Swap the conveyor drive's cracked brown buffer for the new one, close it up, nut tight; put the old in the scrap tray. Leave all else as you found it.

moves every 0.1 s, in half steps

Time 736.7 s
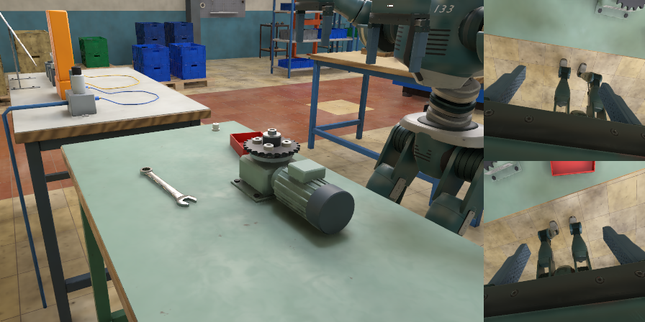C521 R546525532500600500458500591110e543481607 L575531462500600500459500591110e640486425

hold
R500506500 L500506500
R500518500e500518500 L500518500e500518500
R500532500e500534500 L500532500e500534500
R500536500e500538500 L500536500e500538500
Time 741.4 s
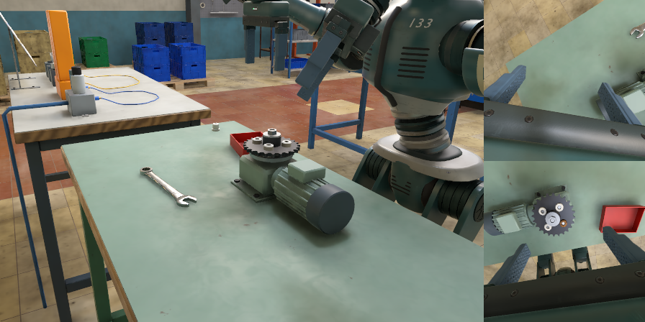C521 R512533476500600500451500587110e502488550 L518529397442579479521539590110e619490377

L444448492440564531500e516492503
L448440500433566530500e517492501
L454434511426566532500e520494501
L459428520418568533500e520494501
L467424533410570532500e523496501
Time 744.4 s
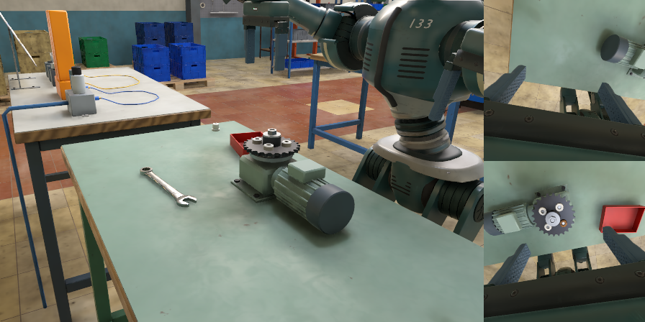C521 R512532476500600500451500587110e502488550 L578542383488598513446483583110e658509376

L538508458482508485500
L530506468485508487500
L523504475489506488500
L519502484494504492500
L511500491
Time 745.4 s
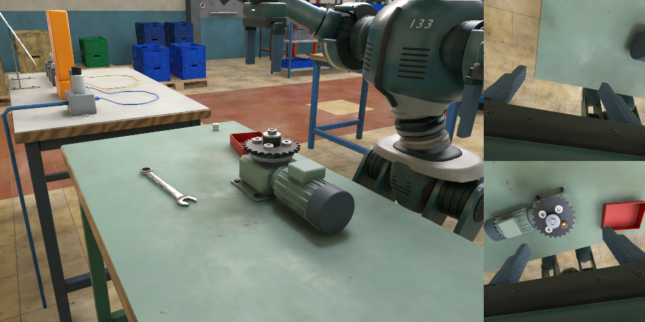C521 R510533475500600500463500593104e502489550 L585544377500600500453500588105e658511376

R463520497500578500460 L447508565498514499460e455460491
R457524498500590500460 L438510576500518500460e441452492
R456526497500596500460 L435512584502520501460
R456526497499596502500e503494500 L435510584502520501462
R457526498499596502500e503492497 L435510584500518500500
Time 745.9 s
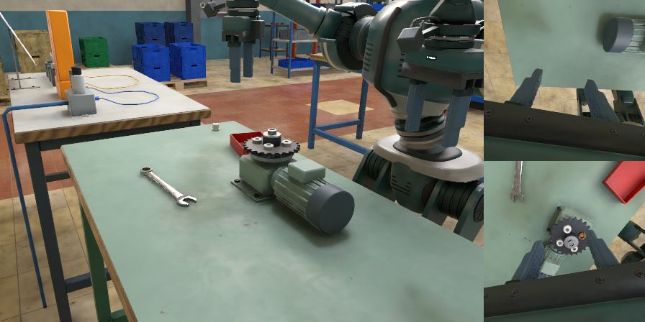C521 R500539475500600500537500593063e502488550 L570547396501600500467500594064e642497375

R457524498500596500500e501496496 L435510584500518500500
R456524497500598500500 L435510584502520501500
R454526498499598502500 L432512584500520503500
R454526498499596502500 L433512582500518503500e402466530
R457524498500596500500 L433510582502518501500e402470538
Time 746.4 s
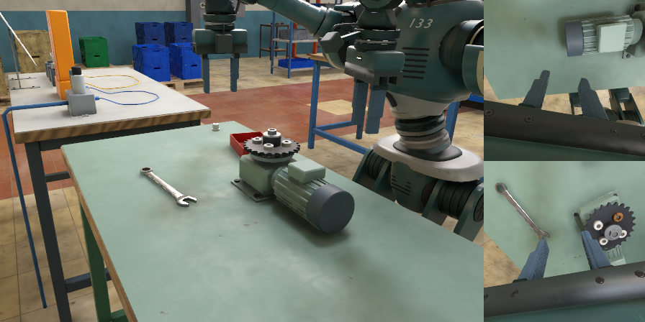C521 R488546474500600500596500528050e502489549 L552550419500600499484501599044e616485380

R457524498500596500500 L432510581502520501500e404478542
R456526497500596500500 L434510578502518501500e409486543
R456526497499598502500 L447508565500516500500
R456524497500598503500 L463506547499512502500
R456524497502596501500e501502477 L479502524500506503500
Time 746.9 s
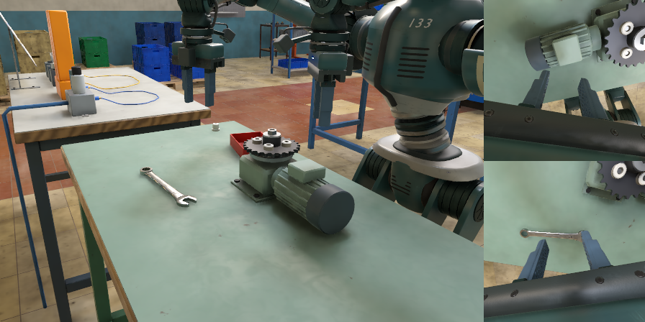C521 R476553473500600500581500442050e502490544 L537553437501600499500501600044e594481391

R456524497500596500500e501502474
R456524497499596502500
R457526498499596502500
R457526498500596500500
R454526498500598500500e492530475
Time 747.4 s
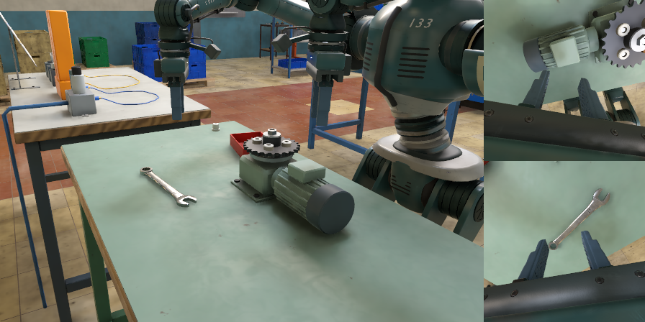C521 R463560472500600500496500400050e501492537 L536553438500600500500500600044e594481391

R456526497502598501500
R457528498502596501500e494534474
R459536496499590502500e492538475
R462550499499582502500e491544474
R474556499500554500500
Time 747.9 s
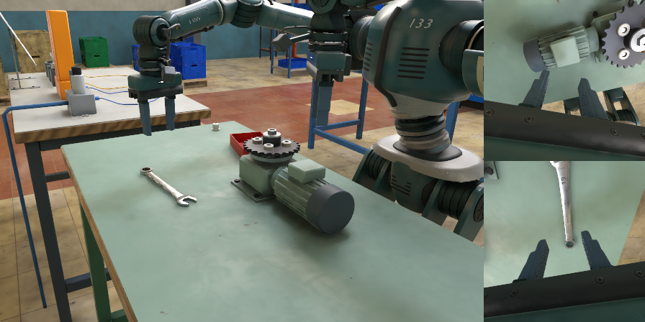C521 R452571472500600500424500435050e499503530 L536553438500600500500500600044e594481391

R488552498500526500500
R497532500
hold
R500500500
hold
R500504500500500500486
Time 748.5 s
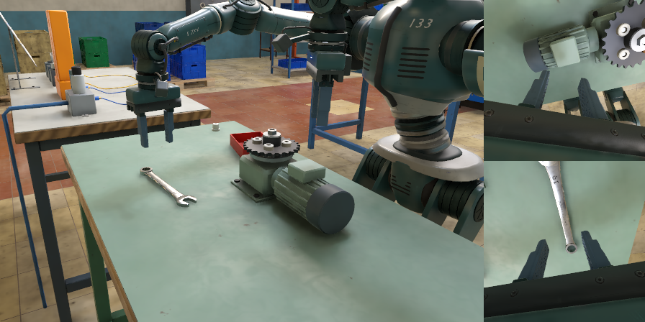C521 R451577471500600500420500440050e499507528 L536553438500600500500500600044e594481391

R497524503
R494546508502500501500
R492562506
R493568505
R497566503
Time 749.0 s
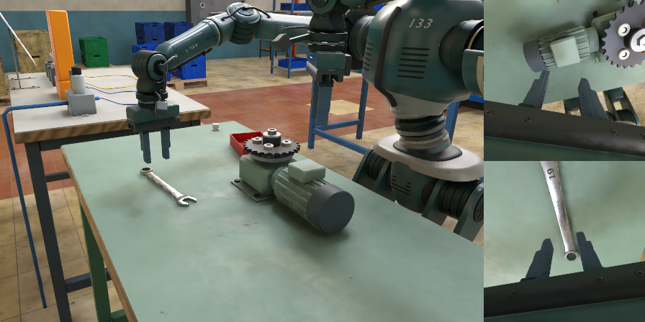C521 R450589473500600501420500440036e498514527 L536553438500600500500500600044e594481391

R499558502499502502500e496542499
R500542500
R499530502500500500500
R498520499
R500518500
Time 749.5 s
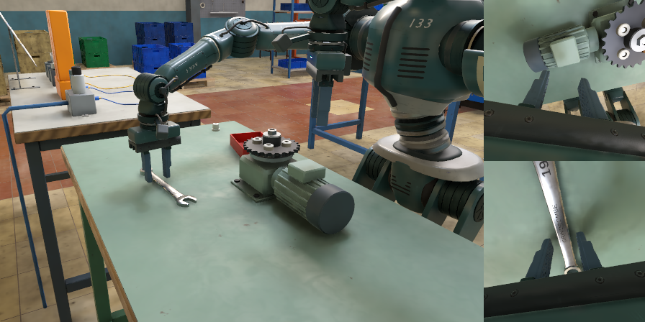C521 R450600473500600500420500440036e498521526 L536553438500600500500500600044e594481391

R500512500
hold
hold
hold
R500502500
R500506500
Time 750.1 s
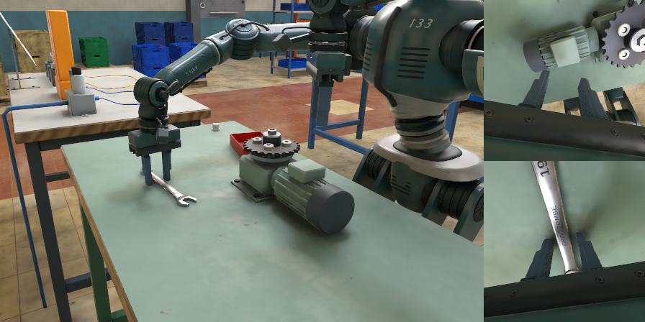C521 R450602473500600500420500440036e498522526 L536553438500600500500500600044e594481391

R500508500
R500510500
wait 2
R500506500
R500504500500500500463
R500502500
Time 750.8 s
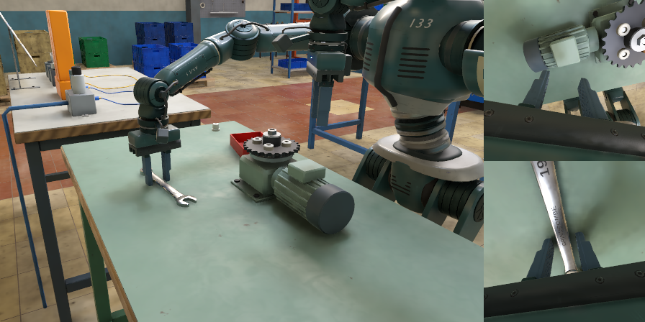C521 R450602473500600500420500440034e498523526 L537553438500600500500500600044e594481391

hold
hold
hold
hold
R502498501
R502476501
